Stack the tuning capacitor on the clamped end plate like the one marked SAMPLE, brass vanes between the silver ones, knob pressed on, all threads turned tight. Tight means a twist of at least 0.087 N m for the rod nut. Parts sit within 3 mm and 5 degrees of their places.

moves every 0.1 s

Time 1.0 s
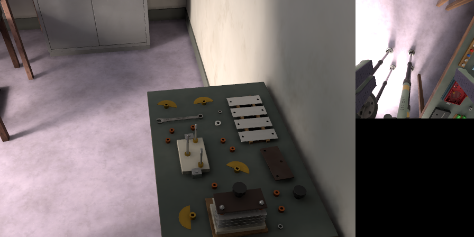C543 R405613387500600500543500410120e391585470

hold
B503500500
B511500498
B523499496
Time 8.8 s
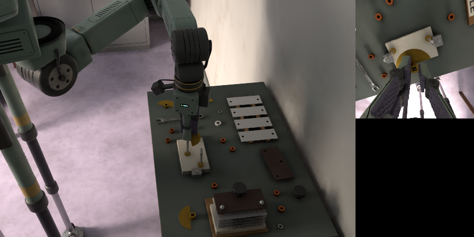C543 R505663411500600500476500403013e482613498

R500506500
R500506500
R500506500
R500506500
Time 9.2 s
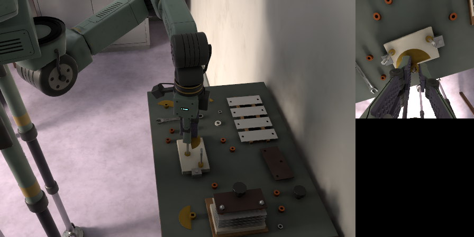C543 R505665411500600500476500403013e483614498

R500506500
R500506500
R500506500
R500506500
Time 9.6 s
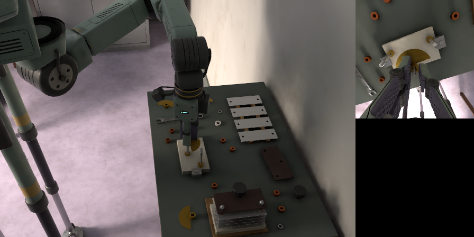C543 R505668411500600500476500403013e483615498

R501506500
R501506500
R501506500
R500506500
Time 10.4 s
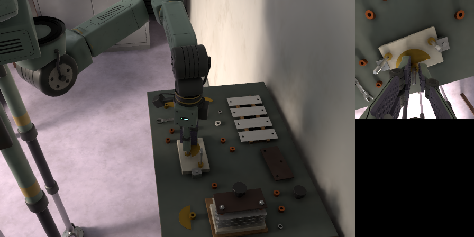C543 R505673411500600500476500403013e483618498

R500507500
R500507500
R501506500
R501505500
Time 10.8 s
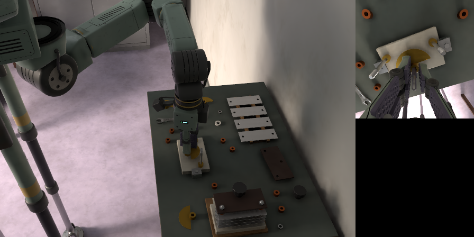C543 R505675411500600500476500403013e483619498

R501506500
R501507500
R500505500
hold
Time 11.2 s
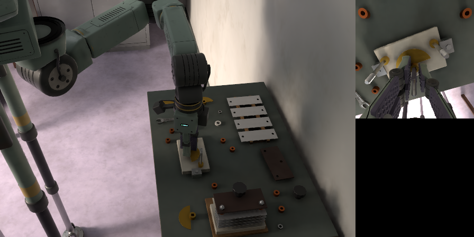C543 R505678411500600500476500403013e483620498

hold
hold
R501500500500500500510
R501500500500500500509
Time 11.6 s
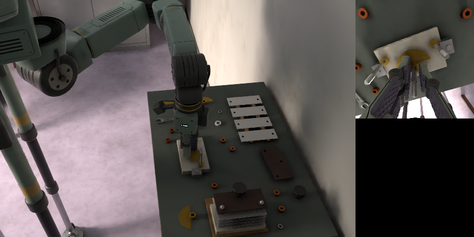C543 R505678411500600500476500403016e483620498

hold
hold
hold
hold
R500488500
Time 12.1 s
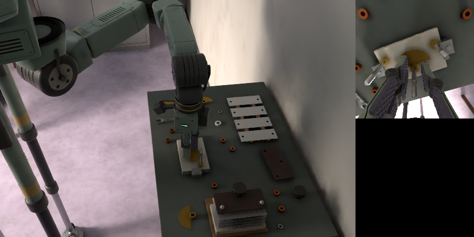C543 R505678411500600500476500403022e483620498

R500473500
R502456501500497500500
R507450503500492500500
R519461507500480500500
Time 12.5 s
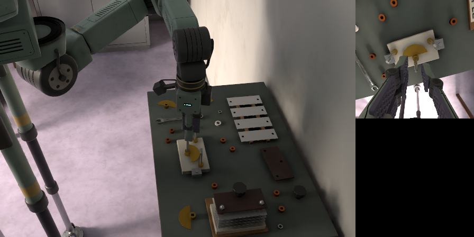C543 R507660411501600500484500401022e482613498

R530480510500467501540
R537500513500459501540
R539511513500457500540e498490498
R540516514500457500540
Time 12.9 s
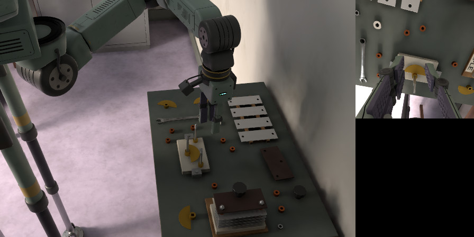C543 R522660417499600500540500408039e481607497

R539517514500457499540
R539517514501457499540
R540517514501456499540
R540517513500456499540
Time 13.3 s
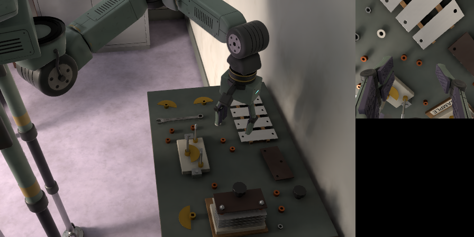C543 R538667423499600500586501448074e483606495

R538517513500457499540
R535516512500461499539
R532516511500465499500
R524514508500473499500
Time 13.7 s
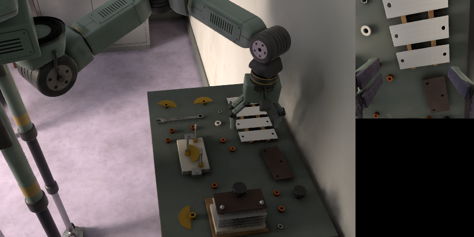C543 R552674428500600500600500500109e486608491

R517510506500482499500
R508505503500491499500
hold
hold
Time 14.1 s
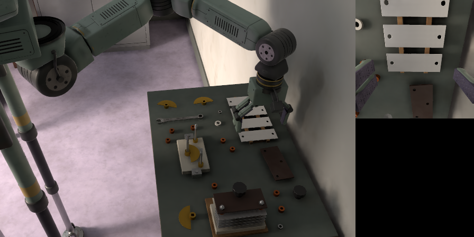C543 R555676429500600500599500512117e488609490

hold
hold
hold
R500510499
R500519499
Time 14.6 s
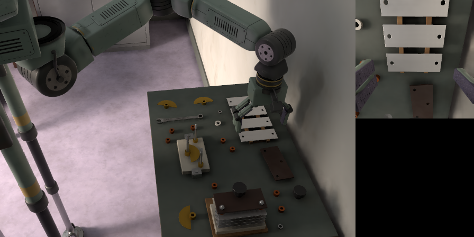C543 R555677429500600500599500511117e488610490

R499522499
R500518499
R500511499
R500505500
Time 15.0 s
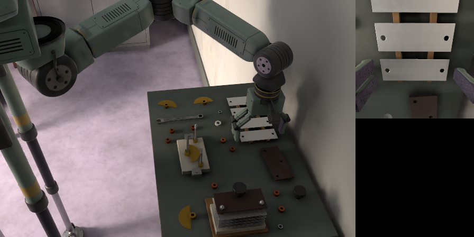C543 R554684428500600500599500511117e489613490

hold
hold
R500500500500500500482
hold
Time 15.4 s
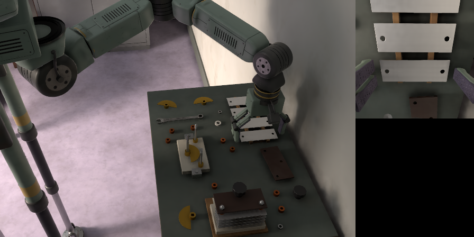C543 R554684428500600500599500511116e489613490

hold
hold
hold
hold
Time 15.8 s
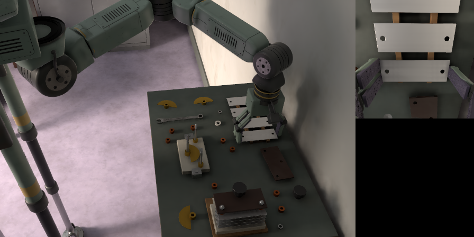C543 R554684428500600500599500511104e489613490

hold
hold
R496489498500496500500
R490478496500489501500
R478471492500478500500
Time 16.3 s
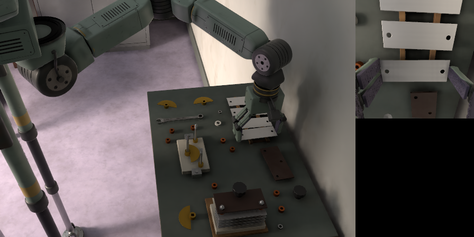C543 R553680427500600500598500518103e488611490

R468472488500467500500
R462475486500460501500e487482507
R459477485500457501500e489491508
R459479485500456501500e492499509
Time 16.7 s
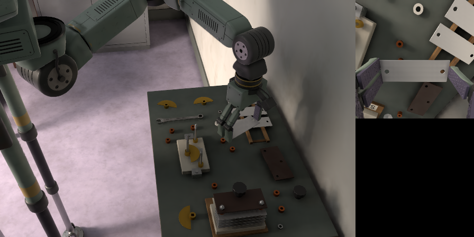C543 R538670422501600500576500565103e482603493

R459479485500456501500e494501507
R459479484500456501500e494498506
R459482485500457501500e495497504
R463489486500461501500e498499502
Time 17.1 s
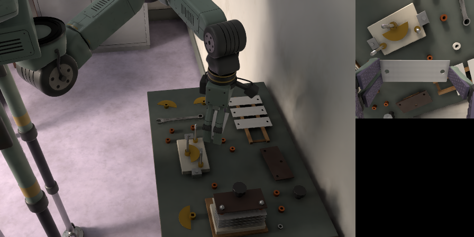C543 R522661416501600500525499597103e480602496

R468499488499466501500e498497500
R478509492499477501500
R489514496500488501500
R496512498500495501500
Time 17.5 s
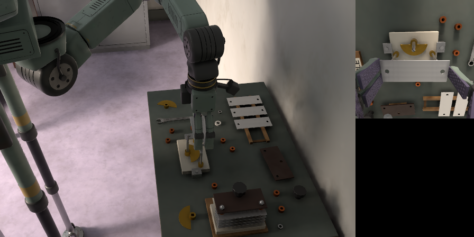C543 R512663412500600500490500599103e479601496

R499507499
hold
hold
hold
R500501500
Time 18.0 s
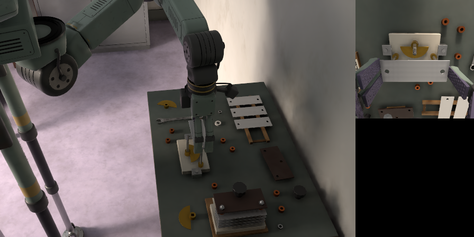C543 R512665412500600500488500599103e479602496

R500502499
R500504499
R500505499
R500506500
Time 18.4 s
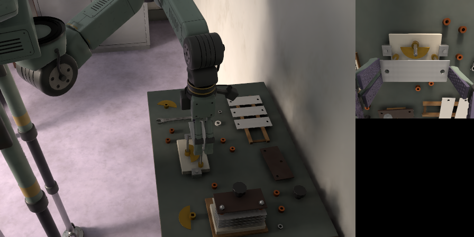C543 R512667411500600500488500599103e480602496

R500506500
R500507500
R500507500
R500506500
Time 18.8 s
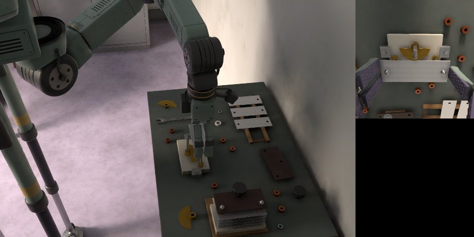C543 R512669411500600500488500599103e480603496

R500506500
R500506500
R500506500
R500506500
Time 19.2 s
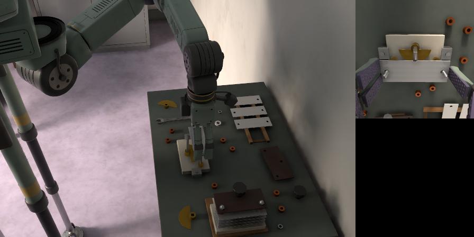C543 R512672412500600500488500599103e480604496

R500506500
R500506500
R500506500
R500506500
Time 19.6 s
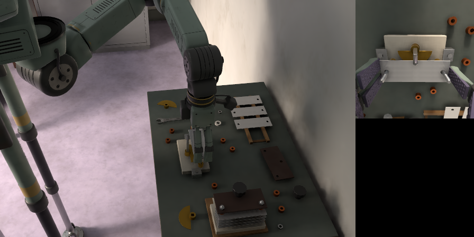C543 R512674411500600500488500599103e481605496

R500506500
R500506500
R500506500
R500506500
